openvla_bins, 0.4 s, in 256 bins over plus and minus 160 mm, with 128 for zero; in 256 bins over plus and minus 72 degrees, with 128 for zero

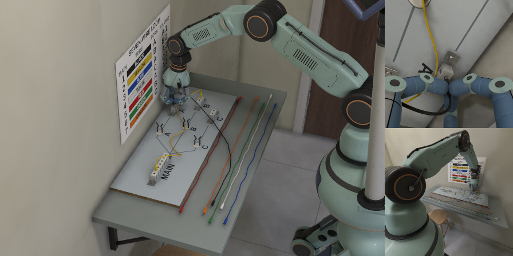R -70 -94 2093, -13 76 64, -93 -31 18, 3, tips 0 -10 130, 7 5 131, -7 7 133. Base. Camera 1254, 2 -79 -61

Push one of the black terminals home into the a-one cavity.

128 124 125 128 128 128 10 128 128 128 128 128 128 128 128 128 128 128 128
